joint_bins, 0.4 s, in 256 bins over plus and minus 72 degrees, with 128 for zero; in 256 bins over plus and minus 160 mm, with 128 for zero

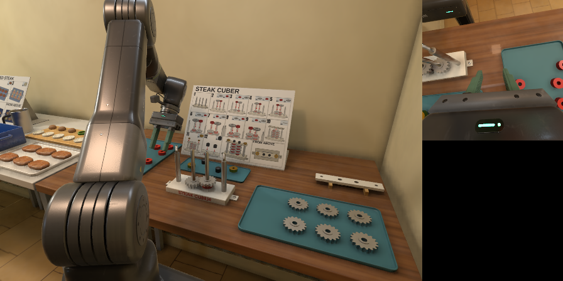R joints -26 55 58 17 98 27, 523 229 97, -57 3 -82, 6 100 0, 46. Torso joints 414. Base. Camera -153 -271 443, 85 37 -37, 40 -92 -1

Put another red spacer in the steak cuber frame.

120 144 105 129 134 132 106 128 128 128 128
